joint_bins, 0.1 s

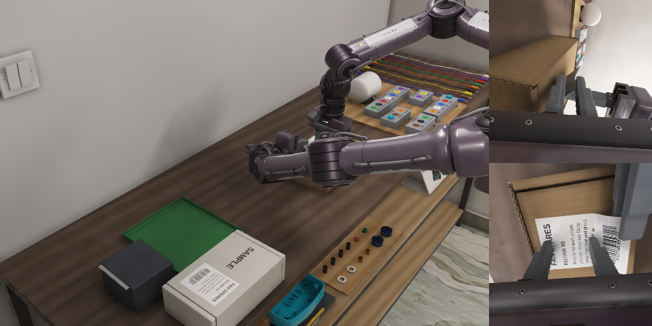R joints 100 16 -119 75 -65 14 62, 563 -93 84, 3 2 -100, 100 -3 3, 47. L joints 70 15 -113 43 18 56 -9, 625 -61 96, -1 -97 -22, 0 -22 97, 12. Torso joints 746. Base. Camera -23 1028 823, 53 -66 -53, -79 -62 -1

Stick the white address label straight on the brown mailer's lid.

128 128 128 128 128 128 128 109 137 139 126 142 127 127 130 117 128 128 128 128
